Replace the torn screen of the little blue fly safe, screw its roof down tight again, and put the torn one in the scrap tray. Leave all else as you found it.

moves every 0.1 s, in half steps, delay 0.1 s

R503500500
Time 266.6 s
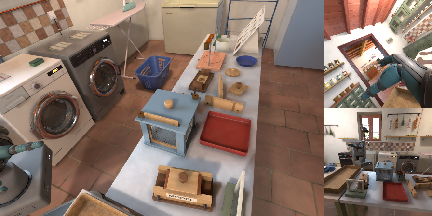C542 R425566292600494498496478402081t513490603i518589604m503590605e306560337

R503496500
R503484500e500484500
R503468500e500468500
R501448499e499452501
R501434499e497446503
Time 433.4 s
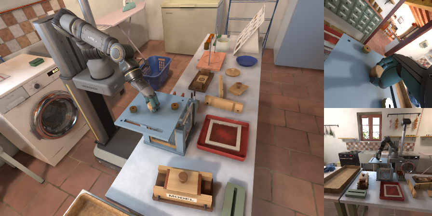C542 R481605368506600492557490418018t513525604i520558605m505553605e399543437

R515500521
hold
hold
hold
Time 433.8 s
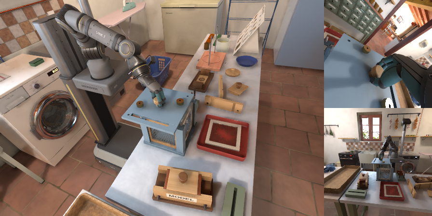C542 R485606374506600492556490418018t513525604i520558605m505553605e402542440

R510498510
R521500524499498499500
R536502540
R544502549499496499500
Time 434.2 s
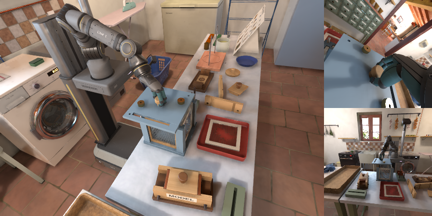C542 R486606376506599492556490418018t513525604i520558605m505553605e402541440

R542504546
R532508536
R518506522t502521492
hold
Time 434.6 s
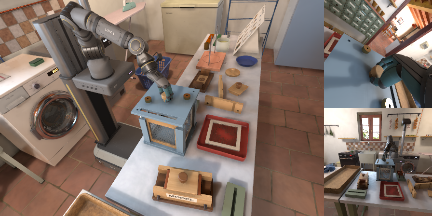C542 R492607382507599492557489419018t513525604i520558605m505553605e406540442

hold
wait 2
R500504500501500499500
R500512500501500496500
R499518499
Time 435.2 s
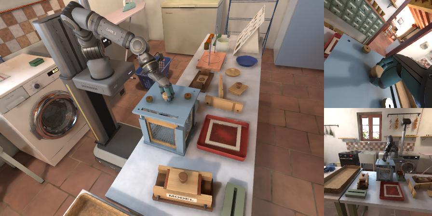C542 R493608383507599492557489419018t513525604i520558605m505553605e406540442

R497518500501500496500
R500518500
R501518501500500500500
R501520501499500504500
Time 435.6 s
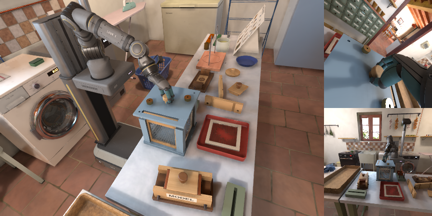C542 R493611383509599493557489418018t513525604i520558605m505553605e407541442

R501518501
R501512501499500504500
hold
R500500500
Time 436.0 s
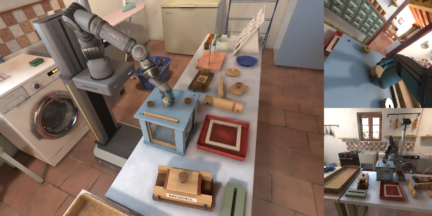C542 R493614383507599492557489419018t513525604i520558605m505553605e408541442

hold
hold
hold
R500504500
R500510500
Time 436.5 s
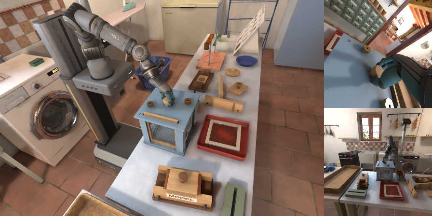C542 R493614383507599492557490419018t513525604i520558605m505553605e408542441

R500514500e502508493
R500514500e502508493
R500510500
hold
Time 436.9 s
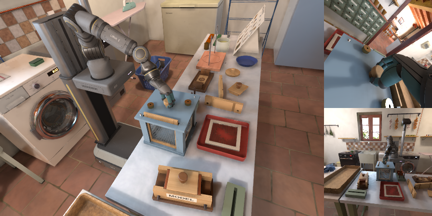C542 R493616383507599492557490419018t513525604i520558605m505553605e409542441

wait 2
R499500501t501516495i499491498m500491497
Rt500506499i500497500m500497499
R500500500499500501500t500499500i500501500m500501500
Rt500499500i500501500m500501500
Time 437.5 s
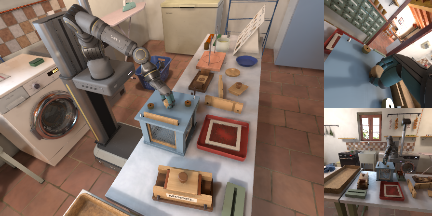C542 R493617383507599492557489419020t513524604i520559605m505554605e409543441

Rt500498500i500501500m500501500
Rt500498500i500502500m500502500
Rt500494500i500506500m500508500
Rt500486500i499512500m500516499
Rt500481500i500512500m500515500
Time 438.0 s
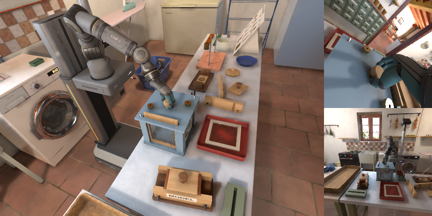C542 R493617383506599491557489419025t513522604i520562605m505557605e409543441

Rt500481500i500507500m500510500
Rt500484499i500501500
Rt500488499i500499500m500501500
hold
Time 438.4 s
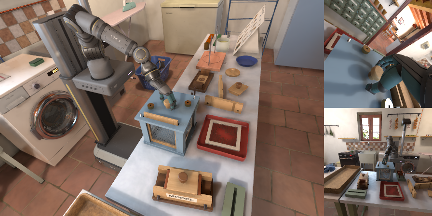C542 R493617383506599491557489419055t513505604i520572605m505572605e409543441

Rt500495500
Rt499498501
Rt499500501
Rt499501500
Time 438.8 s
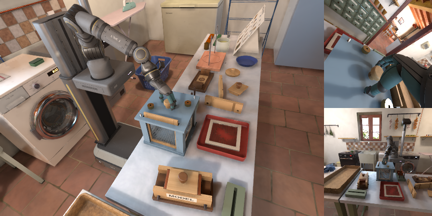C542 R493617383506599491557489419059t513500604i520572605m505572605e409543441

Rt499502500
Rt499503500
R499496499t499500500i500504500m500504500
R499486499
R499464499
R497438500500502500500t500501500
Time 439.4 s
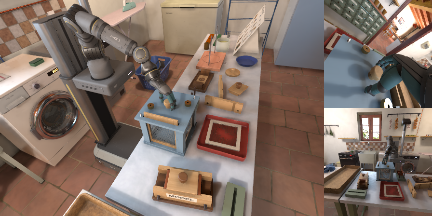C542 R493616383506599491557490419061t512501604i520575605m505575605e409543441

R479428498504510501500
R448436495507520504500
R419460494511530506500t500501500
R405484497513534507500e463470531
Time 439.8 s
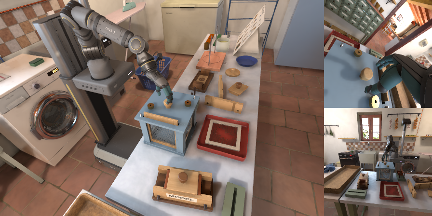C542 R489606383505600493552492415061t512502604i520575605m505576605e406540444

R412504499513532507500
R435518499511526506500
R460520499507516504500
hold
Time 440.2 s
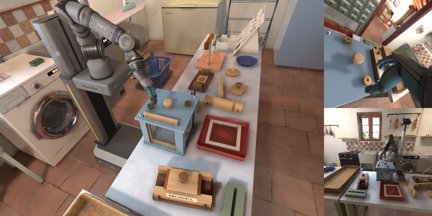C542 R476606383501600499538499407061t512502604i520575605m505576605e401536448

R493506498501504501500
R497502500
hold
hold
R504520501t500505500i500497500m500497500
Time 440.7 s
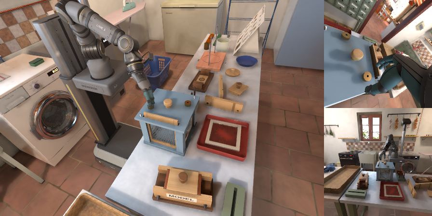C542 R474608383500600500535500406061t512502604i520575605m505576605e401535448

R506538500t500507500i500495500m500495500
R506552500m500495500
R503550500t500506500i500495500m500495500
R503534500t500505500i500495500m500495500
